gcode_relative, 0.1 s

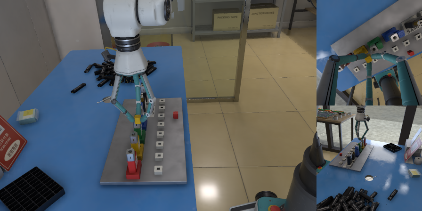R 537 16 124, 0 0 -100, -79 -62 0, 16, tips 0 -15 199, 11 6 198, -13 7 199. Base. Camera 338 584 538, 20 -82 -54, -98 -20 -6

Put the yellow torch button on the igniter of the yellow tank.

G91 G1 X0.5 Y1.9 Z-0.9 A0.0 B0.0 C0.0 S0.6
